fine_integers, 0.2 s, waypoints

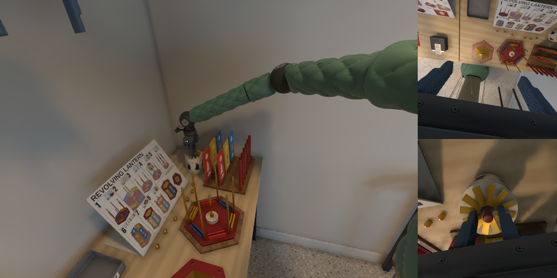R 855 -639 118, 0 0 -100, 14 -99 0, 34. L 737 -64 747, 0 0 -100, 0 -100 0, 110. Base. Camera 350 162 710, 39 -79 -48, -92 -39 -9
85488,-63882,11793,31335,2221,24,3373,73683,-6447,74685,-31406,-7,25,11000,0,0,0

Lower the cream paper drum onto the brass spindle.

85485,-63938,11748,31335,2220,24,973,73722,-6474,74653,-31391,-8,44,11000,-6,-2,2
